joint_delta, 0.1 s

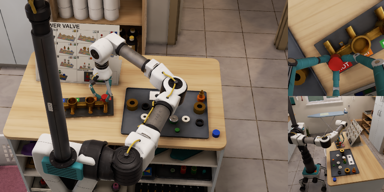R joints 94 19 -82 83 -92 97 -161, 548 32 71, 0 1 -100, 72 70 0, 28, tips 0 -21 199, 17 10 199, -18 11 200. Torso joints 302. Base. Camera -690 -415 1495, 66 14 -74, 21 -98 1

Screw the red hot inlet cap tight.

R501496499497498503574485t500511497i488493496m514491495 B500500500
